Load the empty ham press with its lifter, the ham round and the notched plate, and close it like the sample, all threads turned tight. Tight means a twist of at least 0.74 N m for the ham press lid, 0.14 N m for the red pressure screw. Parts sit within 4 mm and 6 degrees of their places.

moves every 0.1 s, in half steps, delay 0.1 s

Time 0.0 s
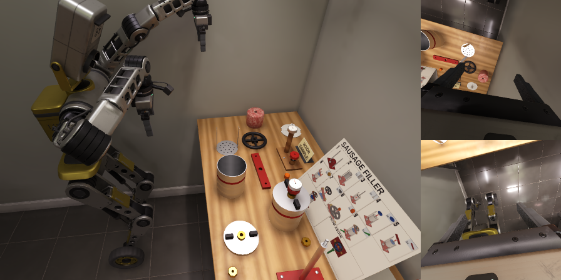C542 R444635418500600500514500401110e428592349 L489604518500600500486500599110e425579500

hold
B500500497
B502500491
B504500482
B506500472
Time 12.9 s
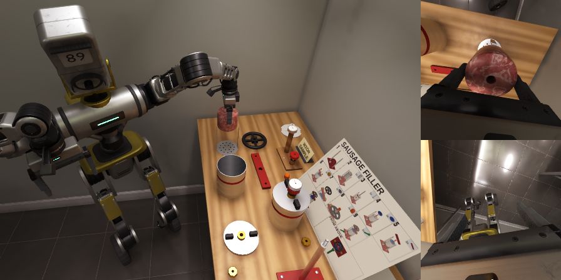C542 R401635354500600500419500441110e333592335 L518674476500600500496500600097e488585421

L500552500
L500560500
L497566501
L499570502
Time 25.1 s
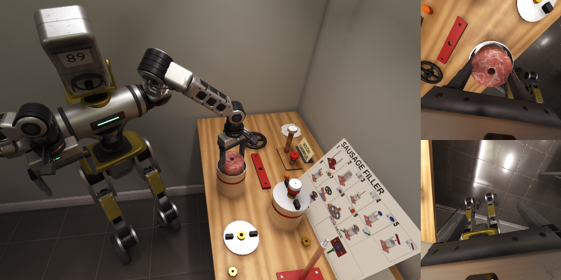C542 R402635354500600500419500441110e333592335 L518676413500600499416500446079e460577410

L498556499e532522491
L499556502e533522492
L499554502e533524494
L499544502e526520495
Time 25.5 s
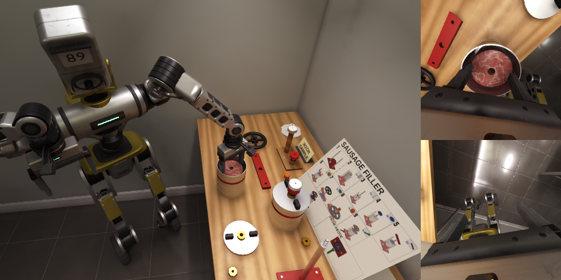C542 R402635354500600500419500441110e333592335 L518691413500600499416500446079e469583408

L498530499e517516494
L500518500
L500512500
hold
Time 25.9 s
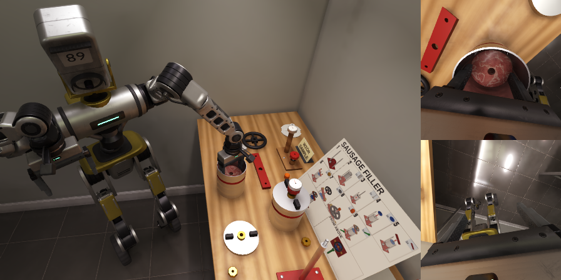C542 R402635354500600500419500441110e333591335 L518698413500600499416500446079e473587407

hold
L498494499
hold
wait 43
L500494500502500501490
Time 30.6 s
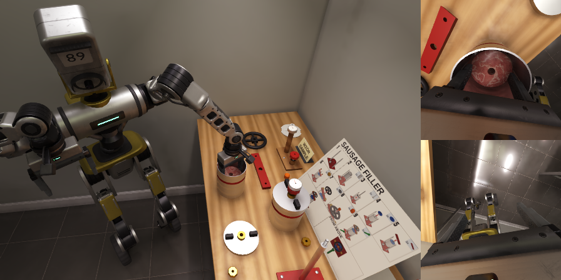C542 R402635354500600500419500441110e333591335 L518698413500600499416500446079e473587407

L500494500500500500490
L497498501500500500490
hold
hold
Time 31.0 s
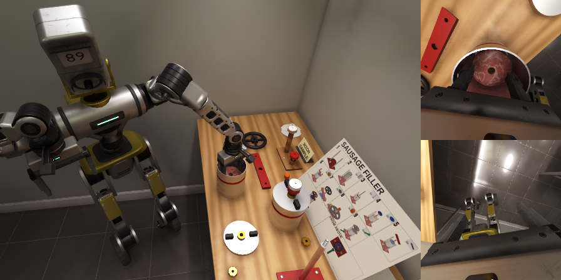C542 R401635354500600500419500441110e333591335 L518697413500600500416500446059e472587407

L500500500
L500498500
L500488500
L500474500
L500450500
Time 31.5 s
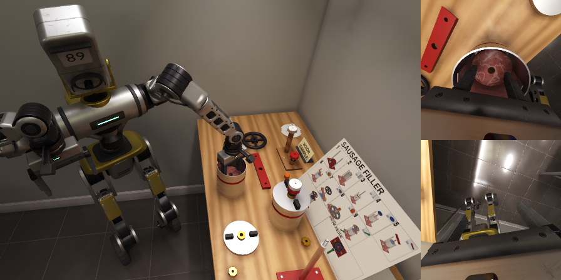C542 R401635354500600500419500441110e333591335 L518696413500600500416500446059e470586407

L500432500
L500424500e457468511
L499428502502500501500e462472513
L499446502e472480510
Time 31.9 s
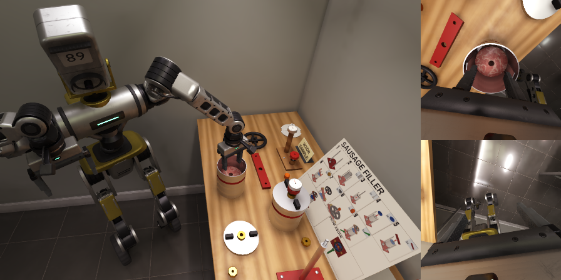C542 R401635354500600500419500441110e333592335 L518683413500600500416500446059e464581408

L500468500
L501486498
hold
hold
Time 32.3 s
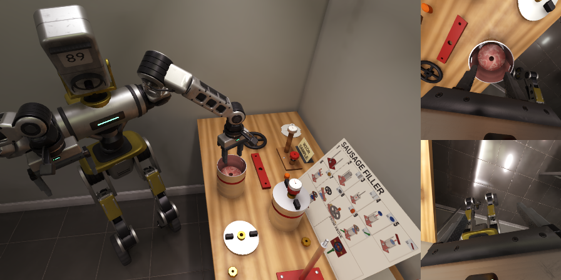C542 R401635354500600500419500441110e333592335 L518675413500600500416500446059e459578409

hold
Le505492509
Le513484520
Le515480527
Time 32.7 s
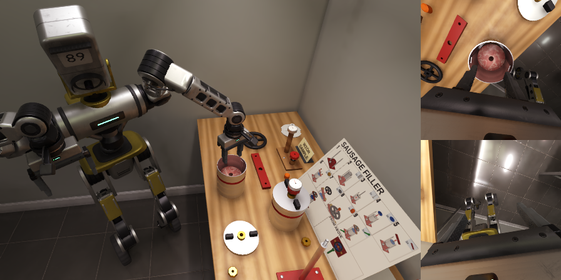C542 R401635354500600500419500441110e333592335 L518675413500600501416500446059e461576411

hold
hold
hold
hold
B500500504
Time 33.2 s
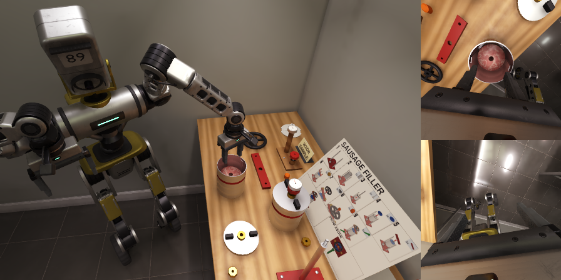C542 R401635354500600500419500441110e333592335 L518675413500600500416500446059e462575413

B500500513
B500500524
R502500501 L501500503 B500500536
B500500547
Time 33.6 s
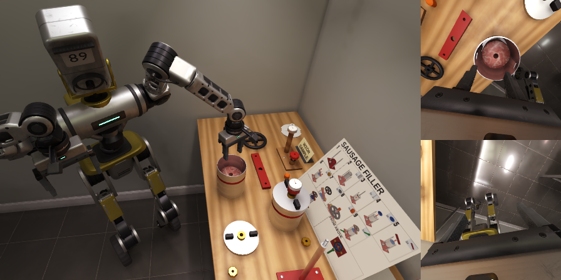C542 R405635355500600500422500437110e336592333 L519675419500600501418500442059e462575416

R502500501 B500500556
L499500502 B500500564
B500500571
B500500576
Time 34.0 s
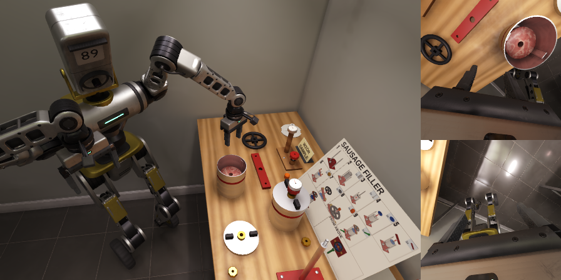C542 R422635359500600500437500423110e361592324 L520675446500600500432500427059e466575432

B500500578
B500500579
B500500579
B500500577
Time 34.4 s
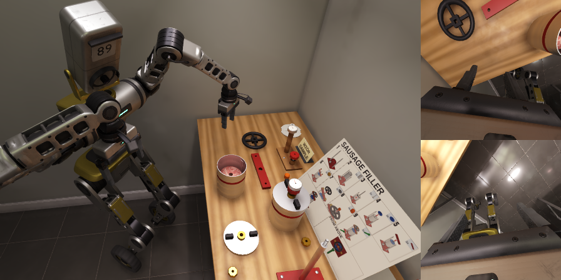C542 R440635369500600500457500410110e388592320 L515675475500600500451500413059e466575449

B500500573
R500500500 B500500567
L500500500 B500500560
B500500551
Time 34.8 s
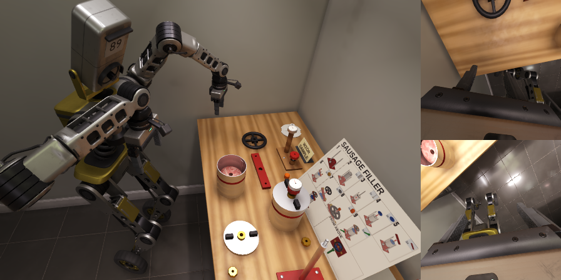C542 R452635379500600500474500404110e408592321 L507675497500600500467500406059e463575461

B500500541
B500500530
L501500498 B500500518
R499500497 B502500507
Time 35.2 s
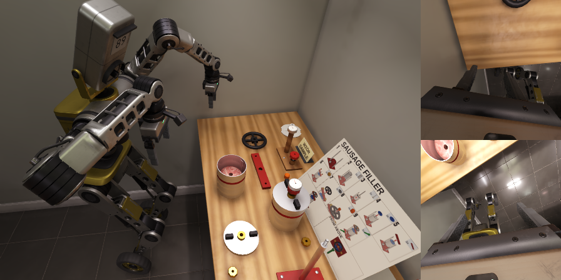C542 R459635386500600500485500401110e424592324 L499675510500600500479500402059e459575470

L501500496 B511500501
B523500500
B532500501
B528500501
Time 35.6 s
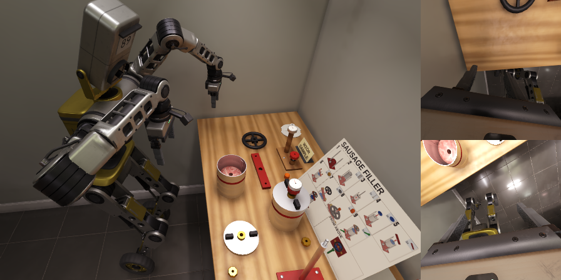C542 R467635385500600500485500401110e432592323 L507675509500600500479500402059e467575469

B515500500
B506500493
B507500480
B515500465
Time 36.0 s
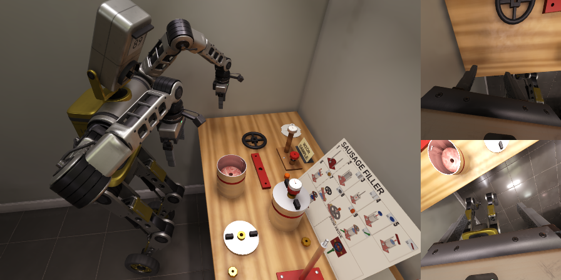C542 R470634383500600500483500401110e435592321 L514675506500600500476500403059e473575467

R503502497 L505502498 B523499452
B528498441
L501500498500502500500 B532498432
B534498427
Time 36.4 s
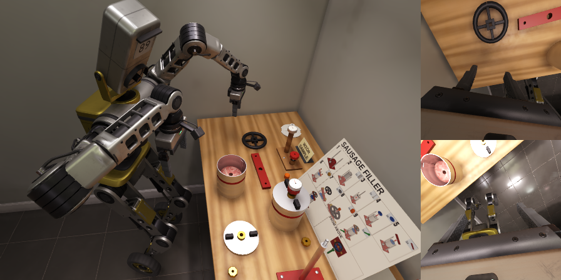C542 R471635369500600500467500406110e425592315 L535675484500600500460500408059e488575452

L501500498 B535498425
B534498427
R498500499 B533498431
B529498438
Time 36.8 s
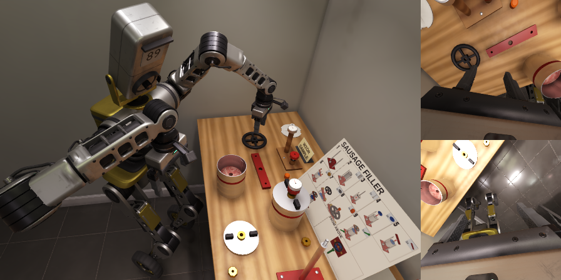C542 R469635353500600500447500415110e413592309 L556675450500600500441500419059e504575430

B524498448
L499500502 B518499460
B512500474
B505500489
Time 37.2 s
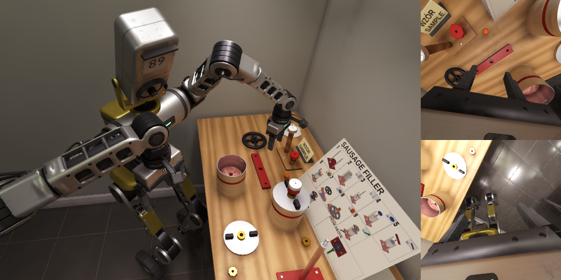C542 R466635343500600500437500422110e405592308 L565675429500600501431500427059e510575415

R501500503 L500500504
hold
L499500502500498500500
hold
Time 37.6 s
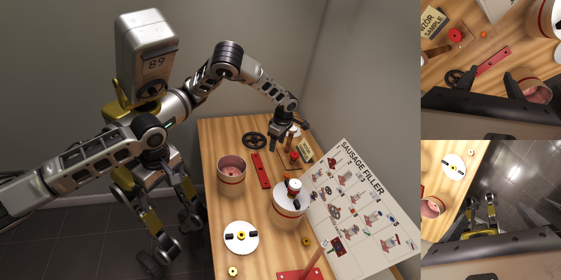C542 R466635343500600500437500423110e405592308 L565675429500600500431500427059e510575415

hold
hold
L508498512500504500500
L517496528500508500503e516502509
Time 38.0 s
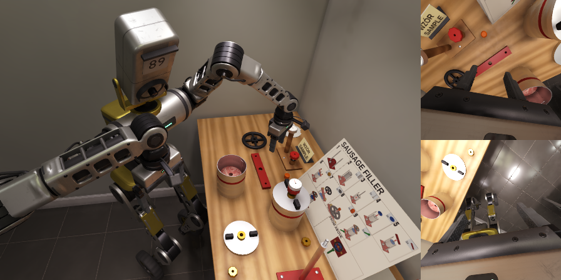C542 R466635343500600500437500423110e405592308 L565675430500600501431500428059e511575416

L529492552500514500500e529508509
L540488572500520500503e541514516
L548490584500524500500e552522521
L552492590500526500500e558528523
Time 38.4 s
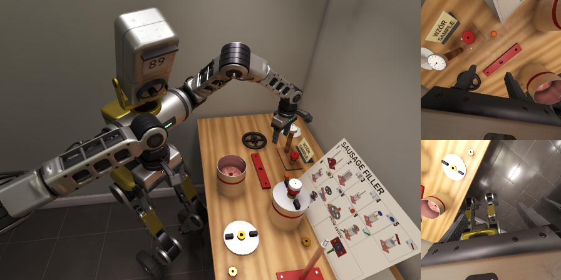C542 R466635343500600500437500423110e405592307 L573673444500600500422500438064e519578419

L553494592500528500500e560520539
L553498592500528500504
L552500592500526500500e559522556
L552504592501526498500
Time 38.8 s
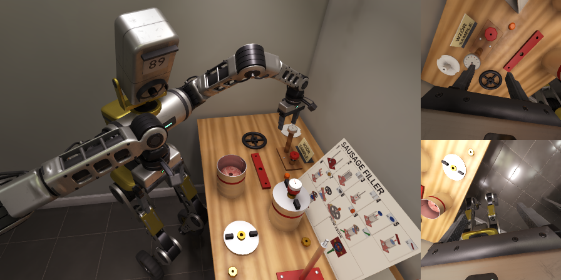C542 R466635343500600500437500423110e405592307 L585673464499600500411499454068e532583429

L552510590501526498500
L550520589500526500504
L549530587500524500500
L548540584501524498500
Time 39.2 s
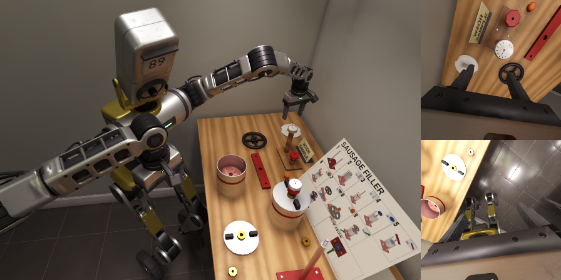C542 R466635343500600500437500423110e405592307 L595676483499600500404499472072e544590444

L546552579501524498500
L544562574501522498503
L542568568501520498500e535586559
L537572562501518498500
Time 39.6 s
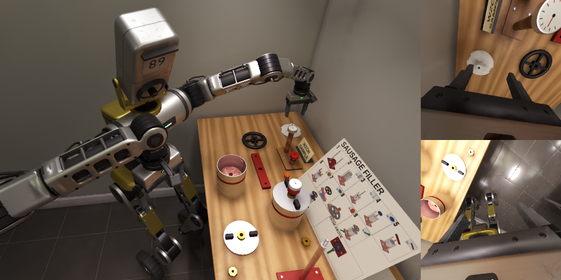C542 R466635343500600500437500423110e405592307 L605689499500600500401500488075e552606459

L530578549500514500500
L523580535498510499500e510590540
L512566518e506570524
L505544504501502498500e503536510
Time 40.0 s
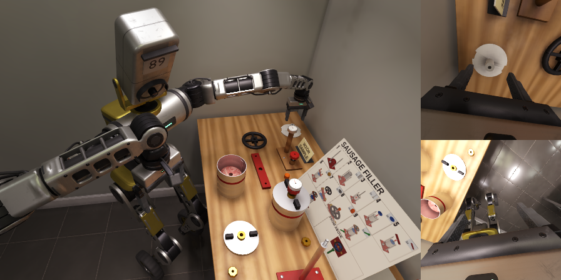C542 R467635343500600500437500423110e405592307 L609705508499600500400499496075e555624468

L501520498
L501506498
hold
hold
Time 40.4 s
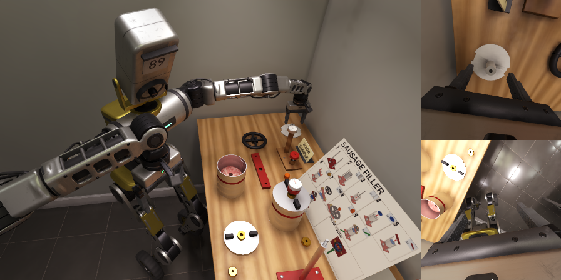C542 R466635343500600500437500423110e405592307 L610707507500600500400500497075e555626468

hold
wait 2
L498512506500500500478
Re502500501 L496526509498500499475e500532506
L496540509e499546502
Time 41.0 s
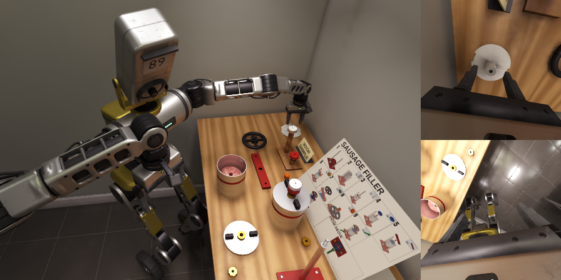C542 R466635343500600500437500423110e405592307 L609710508500600500400500497050e555628469

L499544504500500500500e500548504
L500540500e497542503
L500532500e497536503
L500518500
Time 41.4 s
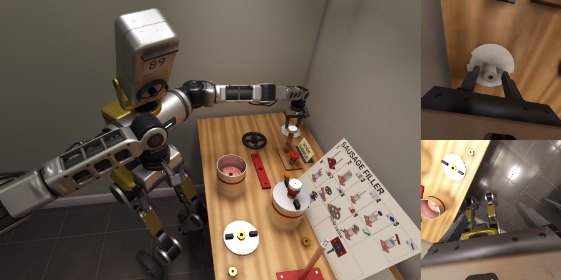C542 R466635343500600500437500423110e405592307 L609718509500600500400500497050e554638469

L500506500500500500462
L503502499
L500502500
hold
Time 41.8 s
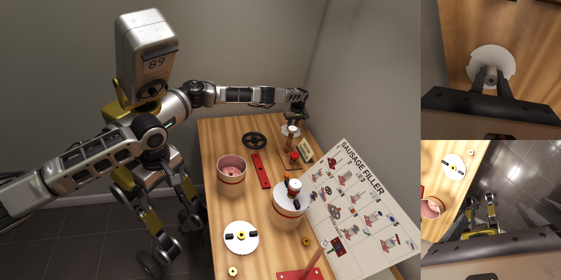C542 R466635343500600500437500423110e405592307 L609719509500600500400500497024e554639469

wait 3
L500488500
L500470500
L501442498
L500418500
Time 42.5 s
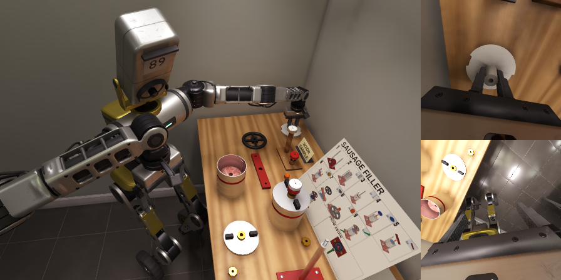C542 R467635343500600500437500423110e405592307 L609715509500600500400500496024e555634467

L499404497e504434480
L497400492e499428476
L491400479e496428462
L486404466e492432449
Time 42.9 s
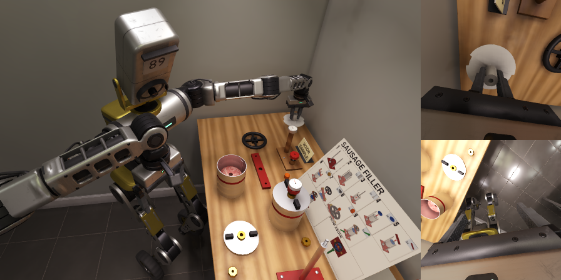C542 R466635343500600500437500423110e405592307 L609697508500600500400500497024e555623463

L479414451e487434436
L475422438e481438430
L474428431e476444426
L471434428e470450425
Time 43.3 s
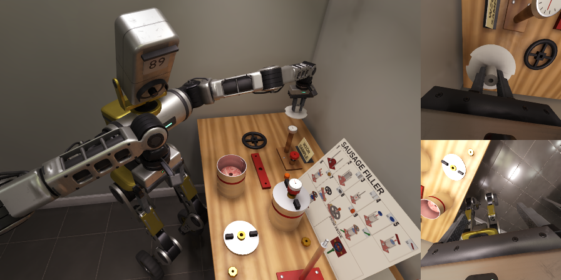C542 R466635343500600500437500423110e405592307 L604676496501600500400500497024e551606446

L468442423e463454425
L467446420e461462426
L467450416e456466426
L465454415e452470431
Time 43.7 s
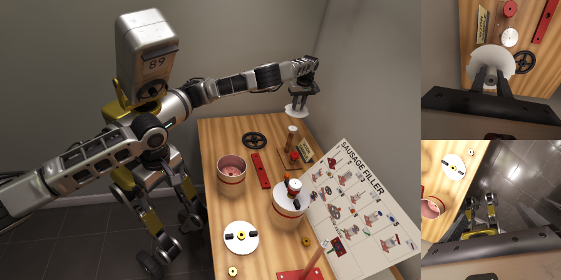C542 R466635343500600500437500423110e405592307 L597664480500600500400500497024e542597430

L466458418e450474437
L468462425
L476470443
L486482464
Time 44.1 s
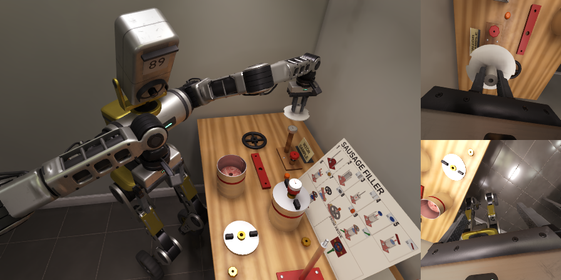C542 R466635343500600500437500423110e405592307 L590655463500600500400500497024e533593418

L494492483
hold
hold
hold
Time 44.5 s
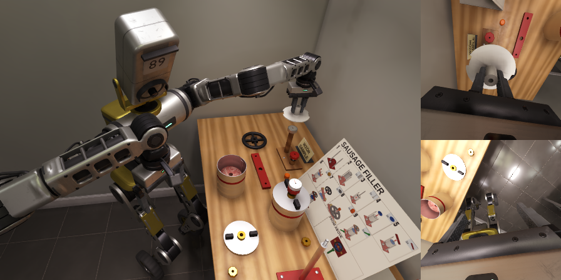C542 R466635343500600500437500423110e405592307 L589654460500600500400500497024e531592417

hold
B499500501
B494500510
B486500525
L499500504 B476499542
R500498504 L498500506 B468498555
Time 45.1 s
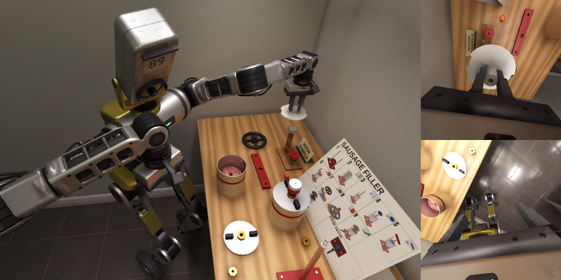C542 R467635345500600500439500421110e406592308 L586654466500600500400500493024e529592421

L498498506 B463498564
B461498567
B463498565
B468498556
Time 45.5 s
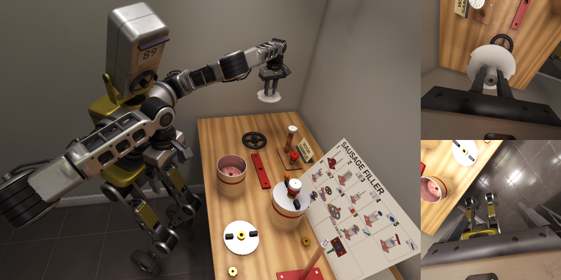C542 R468635363500600500457500410110e418592315 L560654506500600500404500473024e512592453

B476499543
L501500496 B485499527
B494500509
R500502496 L504500495 B499500493
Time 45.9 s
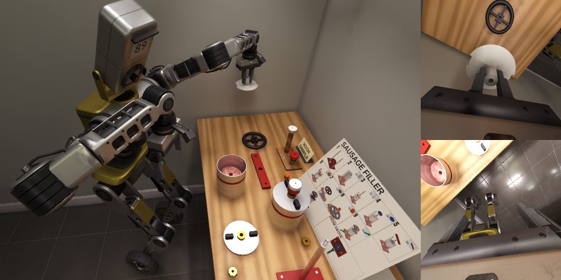C542 R467635373500600500467500406110e421592318 L542653524500600499407500463024e503592464

B500500481
B499500471
L499498497 B497500461
B496500451
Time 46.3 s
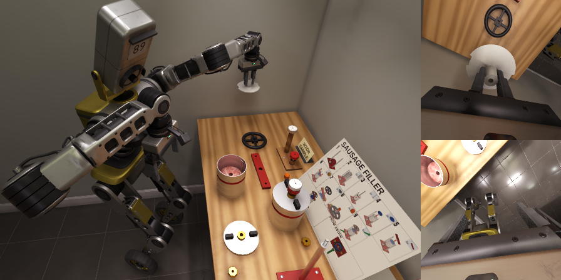C542 R462635369500600500461500408110e411592317 L547654515500600500405500469024e504592456

L501500498 B495500443
R498500499 L501500498 B494500436
B494501429
B494501424
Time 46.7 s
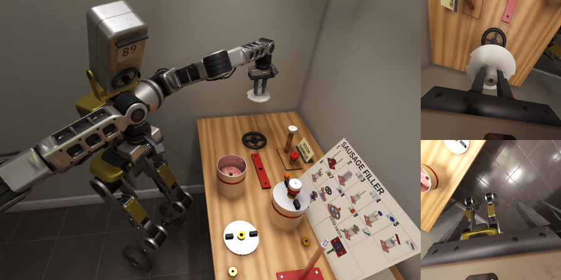C542 R448635362500600500446500416110e387592320 L557654491500600500401500486024e504593440

B493500421
B493500420
R498500499 L498498499 B493501419
B494501420
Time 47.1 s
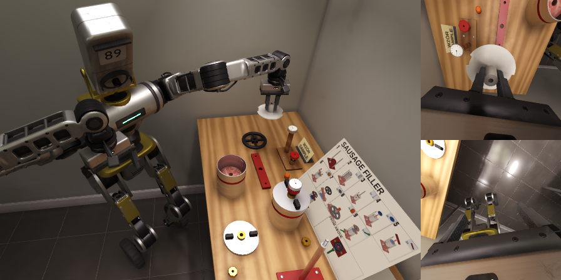C542 R426635357500600500427500431110e357592331 L563653456500600500400500509024e499593419

B494500424
B494500429
B495500434
B496501441
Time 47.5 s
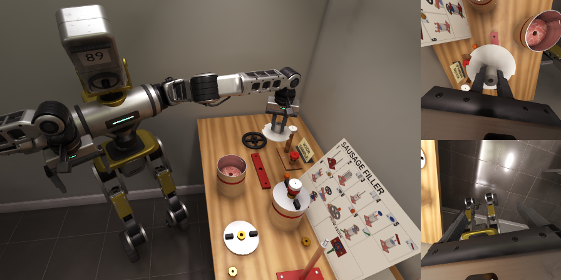C542 R406635356500600500414500449110e333592346 L561653423500600500405500531024e491593401

L502500501 B496500450
B496500460
B497500470
R502500501 L501500503 B499500481
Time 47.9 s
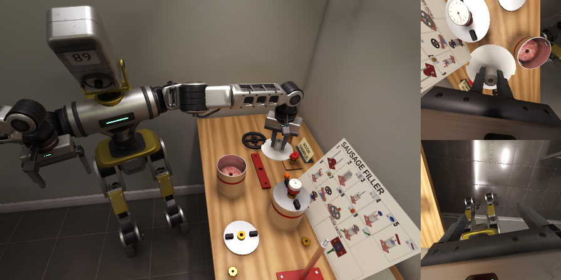C542 R393635359500600500408500462110e321592357 L556653403500600500410500544024e485593392

B500500492
R503500499 L501500503
hold
hold
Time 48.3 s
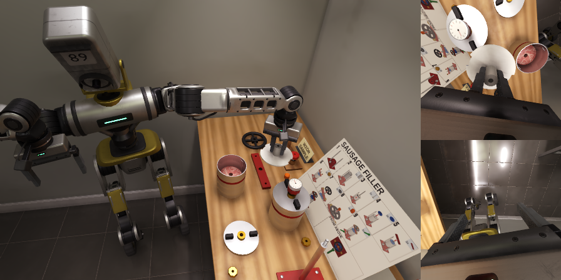C542 R392635359500600500407500464110e320592358 L556654400500600500411500546024e484592391

hold
L495504507500490500500
L490512515500478500500
L479522526500458500500
